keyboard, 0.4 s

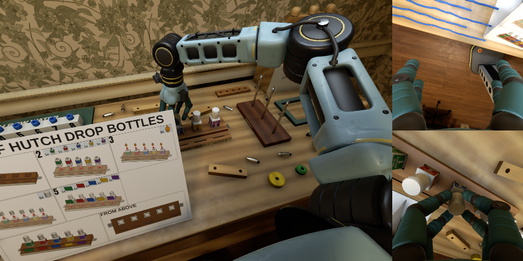R -65 414 441, 0 100 0, 69 0 73, 13, tips 19 -15 131, 19 14 131, -19 14 131, -19 -15 131. L -487 278 -46, 0 100 0, 86 0 51, 112, tips 19 66 131, 19 -66 131, -19 -66 131, -19 66 131. Base. Head -30 48. Camera 520, 0 74 67, 100 0 0

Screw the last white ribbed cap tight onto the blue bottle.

R> r1 q48 x1
